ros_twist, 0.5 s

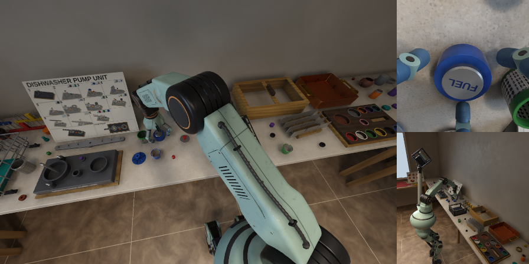R 515 322 26, -1 0 -100, 18 98 0, 76, tips 0 -46 146, 40 23 147, -40 23 147. Base. Head -10 55. Camera 44 197 674, 57 -10 -82, -17 -98 0

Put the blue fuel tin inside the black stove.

twist: {linear: {x: 0.000, y: 0.000, z: 0.000}, angular: {x: 0.00, y: 0.00, z: 0.00}}
gripper: {position: 0.039}
thumb: {thumb_x: 0.000, thumb_y: 0.028, thumb_z: -0.005}
index: {index_x: -0.030, index_y: -0.018, index_z: -0.008}
middle: {middle_x: 0.031, middle_y: -0.017, middle_z: -0.008}
cmd_vel: {linear: {x: 0.000, y: 0.000}, angular: {z: 0.000}}
head: {pan: 0.00, tilt: 0.00}
